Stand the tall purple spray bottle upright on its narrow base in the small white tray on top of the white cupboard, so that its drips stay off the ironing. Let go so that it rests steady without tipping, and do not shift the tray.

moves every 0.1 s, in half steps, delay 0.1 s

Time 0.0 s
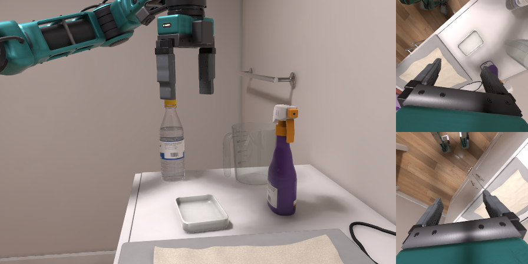C512 R430516319500600500564500577094e381474266 L496523404500600500564500577094e451486459

hold
L507500503500504500500e498490498
L520500508500510500500e497476494
L542500516500520500500e504472487
L564500524500530500500e512474479
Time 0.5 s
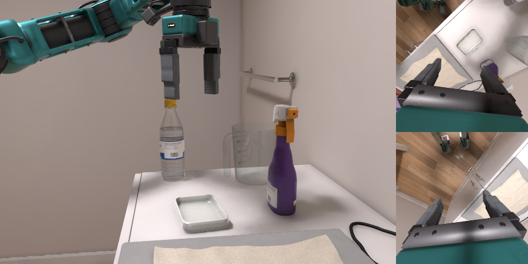C512 R430516319500600500564500577094e381474266 L499523405500600500568500573094e451484459

L584502533500540500500
L599502538500548500500
L608502540500550498500
L610504542500552498500
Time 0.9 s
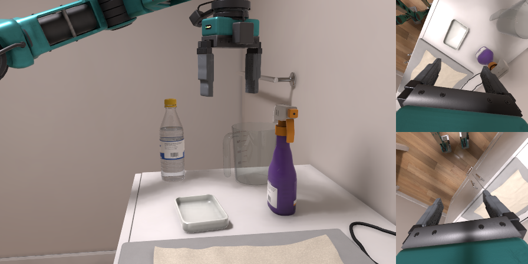C512 R430516319500600500564500577094e381474266 L518523413499600500588501548094e455478452

L601504539500548498500
L588504534500542498500
L568502525502534498500
L548502517502522498500
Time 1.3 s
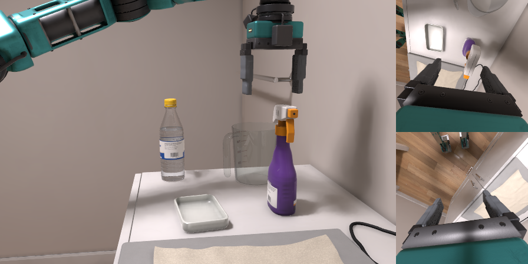C512 R430516319500600500564500577094e381474266 L539524421499600500599501516094e466475436

L528500509500512498500
L511500504
hold
hold
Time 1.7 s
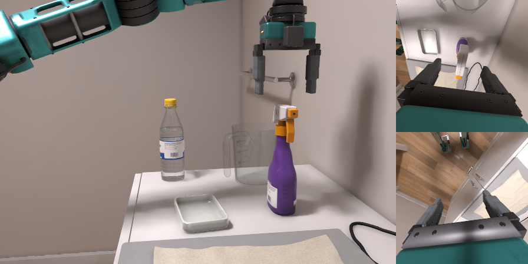C512 R430516319500600500564500577094e381474266 L544524423500600500600500508094e471477427

L500510500500500500460
L500522500500500500460
L500536502500500500461
L500544502500500500460
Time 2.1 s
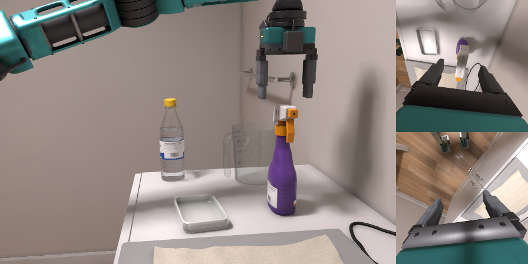C512 R430516319500600500564500577094e381474266 L544527423500600500600500508077e471478428

L500540500500500500460
L500528498500500500460
L498514500500500500462
hold
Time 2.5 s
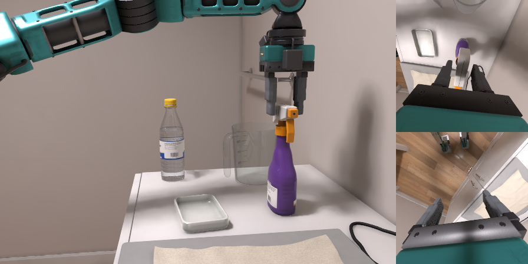C512 R430516319500600500564500577094e381474266 L544535423500600500600500508041e471480431

hold
hold
L502498498
hold
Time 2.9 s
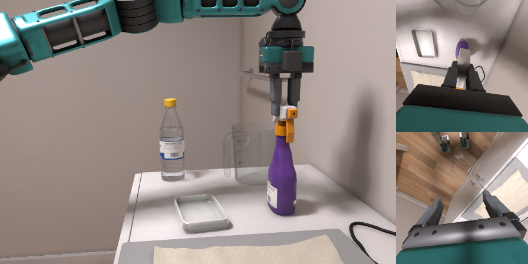C512 R430516319500600500564500577094e381474266 L543535423500600500600500508024e470481431

L502490498500500500492
L500478498
L485462495500498498500
L464454493500496498500
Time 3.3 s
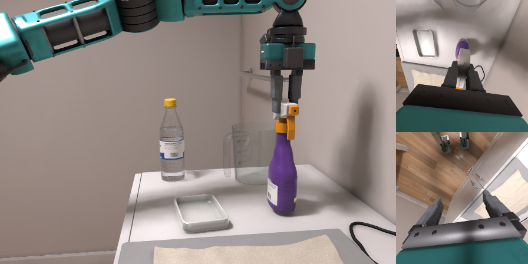C512 R431516319500600500564500577094e381474266 L543532423499600500600501508024e471480430

L435456492500494500500
L414468488498494502500
L405482482498492500500
L400492481498492500500
